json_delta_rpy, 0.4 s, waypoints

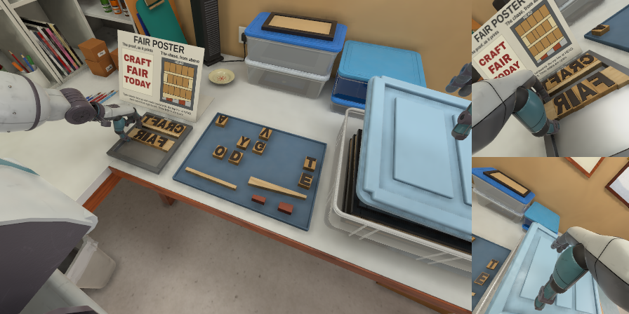R 651 -168 1199, 0 0 -100, 100 0 0, 119, tips 21 -14 152, 30 130 154, 6 130 155. L 492 712 814, 2 0 -100, -99 -13 -2, 30, tips 21 -22 153, 22 -92 155, 9 -54 79. Camera 164 37 1464, 52 30 -80, 50 -87 0

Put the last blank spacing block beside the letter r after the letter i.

{"right": {"thumb": {"thumb_x": -0.1, "thumb_y": 0.1, "thumb_z": 0.0}, "index": {"index_x": 0.0, "index_y": -0.1, "index_z": 0.0}, "middle": {"middle_x": 0.0, "middle_y": -0.1, "middle_z": 0.0}}, "left": {"position": {"x": -0.1, "y": 0.1, "z": 0.0}, "grip": 0.31, "thumb": {"thumb_x": -0.1, "thumb_y": 5.6, "thumb_z": 0.0}, "index": {"index_x": -1.0, "index_y": -5.2, "index_z": -0.1}, "middle": {"middle_x": 0.0, "middle_y": 0.6, "middle_z": -0.1}}}
